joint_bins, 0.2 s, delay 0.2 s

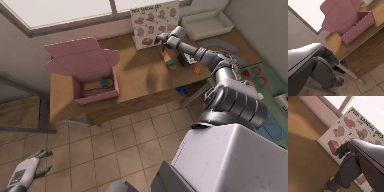R joints -6 63 81 49 -38 22, 469 -692 939, 11 -5 -99, 92 -36 12, 78, tips 15 0 124, 25 93 126, 5 93 125, -15 94 122, -37 90 109. L joints 12 29 120 50 -84 -20, 509 297 1015, 15 -4 -99, -75 65 -14, 36, tips 15 -21 124, 23 -73 125, 5 -73 125, -13 -73 122, -34 -73 110. Torso joints 503. Base. Camera 191 -46 1591, 20 -30 -93, -83 -56 0

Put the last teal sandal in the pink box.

132 127 125 128 127 125 208 128 128 128 128 128 128 128 128 128 128 128 128 128 128 128 129 127 127 128 127 128 96 128 128 128 128 128 128 128 128 128 128 128 128 128 128 128 128 128 128 128
